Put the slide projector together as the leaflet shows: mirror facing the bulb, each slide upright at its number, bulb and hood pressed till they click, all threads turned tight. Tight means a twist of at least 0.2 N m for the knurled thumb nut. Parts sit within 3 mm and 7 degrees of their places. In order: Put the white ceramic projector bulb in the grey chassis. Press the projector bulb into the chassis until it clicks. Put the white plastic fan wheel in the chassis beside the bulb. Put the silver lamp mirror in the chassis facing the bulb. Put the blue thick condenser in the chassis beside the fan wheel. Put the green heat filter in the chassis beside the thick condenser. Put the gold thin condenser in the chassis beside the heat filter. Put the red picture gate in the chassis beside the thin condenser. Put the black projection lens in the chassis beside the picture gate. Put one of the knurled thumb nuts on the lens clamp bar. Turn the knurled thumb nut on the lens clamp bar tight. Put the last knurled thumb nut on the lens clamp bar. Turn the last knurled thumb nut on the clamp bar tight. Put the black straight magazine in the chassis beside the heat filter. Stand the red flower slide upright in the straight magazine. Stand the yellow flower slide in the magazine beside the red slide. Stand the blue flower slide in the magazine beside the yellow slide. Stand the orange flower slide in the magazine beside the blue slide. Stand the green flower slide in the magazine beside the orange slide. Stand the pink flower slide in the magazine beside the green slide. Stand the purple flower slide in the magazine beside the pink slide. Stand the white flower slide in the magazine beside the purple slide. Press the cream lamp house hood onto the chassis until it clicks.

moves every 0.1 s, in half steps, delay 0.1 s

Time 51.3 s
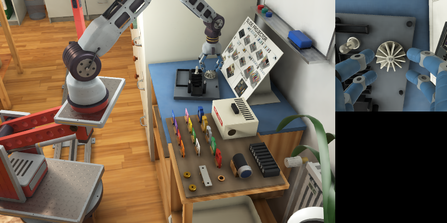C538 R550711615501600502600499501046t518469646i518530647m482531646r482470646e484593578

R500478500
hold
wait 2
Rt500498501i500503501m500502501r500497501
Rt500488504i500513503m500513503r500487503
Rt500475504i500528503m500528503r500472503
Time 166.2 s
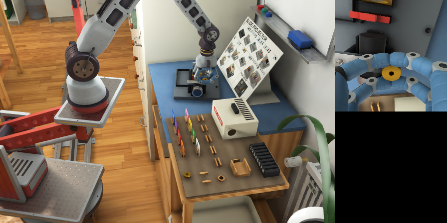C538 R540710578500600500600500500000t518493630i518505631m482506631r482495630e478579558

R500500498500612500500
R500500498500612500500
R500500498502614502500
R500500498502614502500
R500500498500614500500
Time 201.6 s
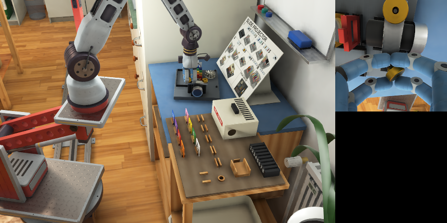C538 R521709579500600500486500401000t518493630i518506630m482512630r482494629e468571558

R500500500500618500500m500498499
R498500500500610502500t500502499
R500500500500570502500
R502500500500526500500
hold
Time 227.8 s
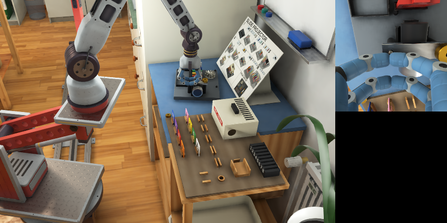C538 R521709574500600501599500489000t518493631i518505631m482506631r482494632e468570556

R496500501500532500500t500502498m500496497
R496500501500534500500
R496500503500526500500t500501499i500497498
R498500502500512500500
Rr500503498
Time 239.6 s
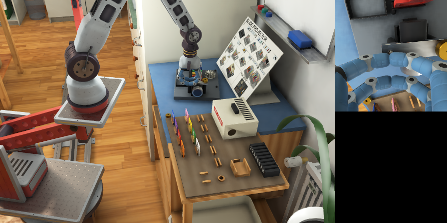C538 R521709574500600500599500483000t518492631i518505631m482506631r482494632e468570556

R494500501500534500500m500496497r500504497
R494500503500534500500t500501499
R496500503500526500500
hold
Rr500503498
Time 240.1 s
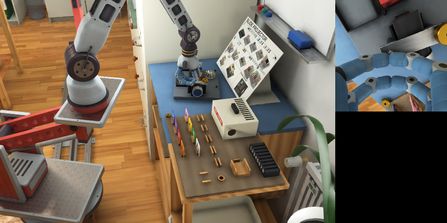C538 R519709574500600500590500457000t518492631i518505631m482506631r482494631e467570556

Rm500497498
hold
R500488498t500500499i500500499m500499498r500501498
R500468498t500491501i500509500m500509500r500491500
R488460486498492500500t500484500i500520500m500519500r500481500
R472466466494480501500t500482500i500522500m500521500r500479500
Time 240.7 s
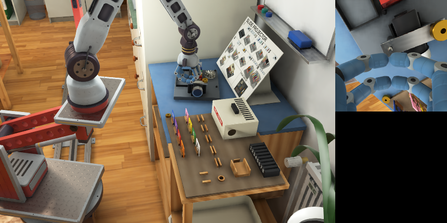C538 R518704573500600500591499459013t518483631i518512630m482514630r482486631e462567554

R457490446490468503500m500515500r500485500
R447522433486462502500t500495500i500507500m500507500r500493500
R442542426486458502500
R440548426486458500500
R442548426486460498500
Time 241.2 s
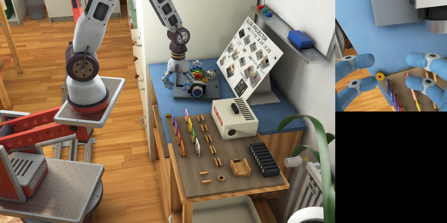C538 R506708557500600490599499489040t518472631i518527630m482528630r482472631e459565551

R445546432486460498500
R455544446490468500500t500501500m500499500r500501500
R473542470494482499500
R488530488496492499500
R497514496
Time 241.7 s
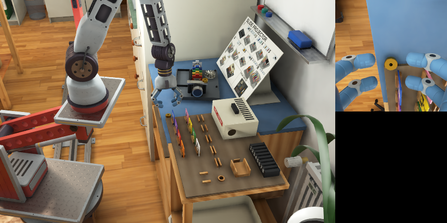C538 R495720543506598482599497516039t518473631i518527630m482527630r482473631e464567549

hold
hold
hold
R502516500
R502532498498500500500
R501536496
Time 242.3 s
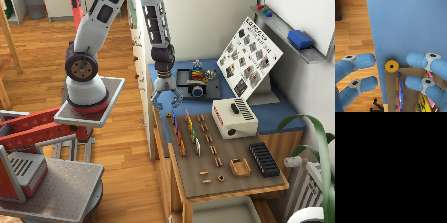C538 R495723543506598481599497517039t518473631i518527630m482527630r482473631e470571550

R501530496498500498500
R501528494
R501522496
R502512498
hold
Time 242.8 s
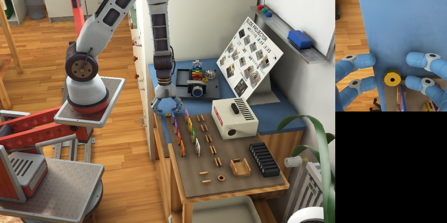C538 R496730542507598480598497517039t518473631i518527630m482527630r482473631e477576551

hold
hold
Rt500503500i500497500m500497500r500503500
Rt500505500i500495500m500495500r500505500
Rr500505500
Ri500495500m500495500r500505500
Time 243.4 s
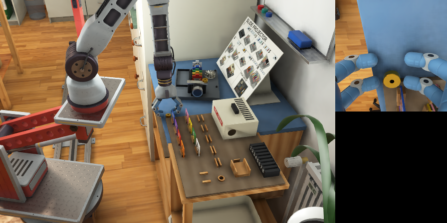C538 R496731542507598480598497517030t518477631i518523630m482523630r482477631e477576551

Rt500502500i500495500m500495500r500505500
Ri500495500m500495500r500505500
Rt500503500i500495500m500495500r500505500
Rt500504500i500495500m500501500r500501500
Rt500504500i500495501m500501500r500499500
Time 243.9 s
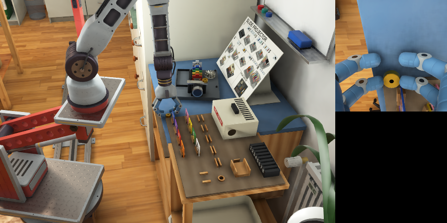C538 R496730542507598480598497517021t518480631i518517630m482519631r482481631e477576551

Rt500504499i500495500
Rt500504500i500495500
Rt500504500i500495500
Ri500495500
Rt500503500i500495500
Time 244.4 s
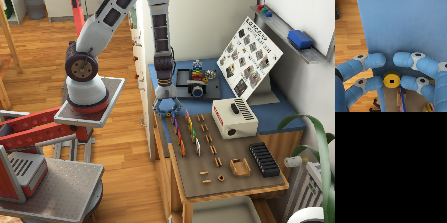C538 R496731542507598480598497517007t518487631i518509631m482520631r482480631e477576551

Rt500503500i500495500
Rt501503500r500501500
Rt501503500
Rt500503500
Rt500504500
hold
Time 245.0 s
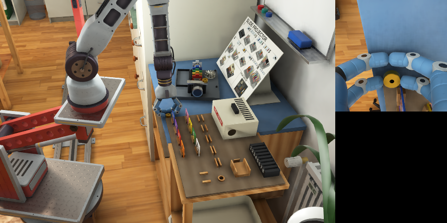C538 R496731542507598480598497517000t519491631i518505631m482520631r482481631e477576551

Rt500504499
Rt500500498i500496498m500497499r500503499
Rt500500498i500495497m500496498r500504498
Rt500501498i500494497m500496498r500504498
hold
Ri500496498
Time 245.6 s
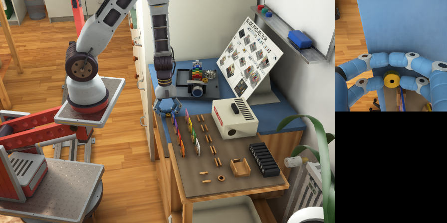C538 R496731542507598480598497517000t519491631i518504631m482519630r482482630e477576551

hold
hold
hold
hold
Rt500502499i500497498
hold
hold
Rt500501499
hold
hold
Ri500498498
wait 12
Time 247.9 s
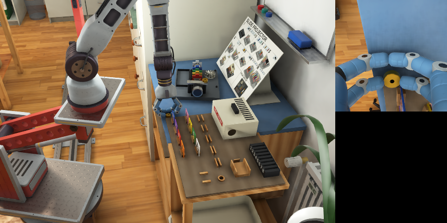C538 R496731542507598480598497517000t519491631i518504630m482519630r482482630e477576551

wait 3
Rt500501499
R500490500
R500472500
R500452502m500497499r500503499
R502436502
R505430507500486500500
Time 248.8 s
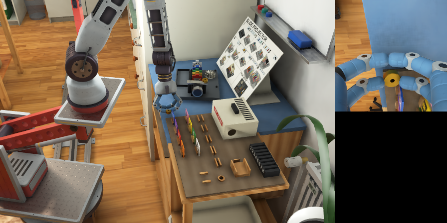C538 R496721542507598480598497517000t519491630i518504630m482519630r482483630e467569549

R510432515502464502500
R516442522505444503500
R522458525505430503500
R525474529503424504500
R525484529503422504500
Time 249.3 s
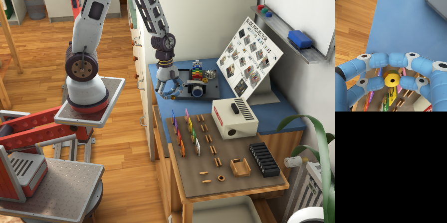C538 R501708548512598488577498563000t519491630i518504630m482519630r482483630e452561546

R523486529503424504500
R524488527503424504500
R525488529503422506500
R525490531501420506500
R525488533499416506500
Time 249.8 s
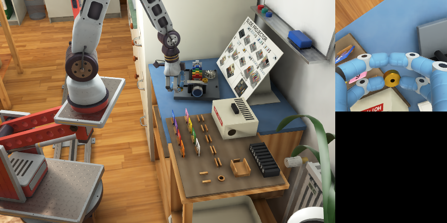C538 R506705555512599499524498597000t519491630i518504630m482519630r482483630e452561546

R527488532499414506500
R527488532499414506500
R528488534497414505500
R528488534497414505500
R528488534497414505500
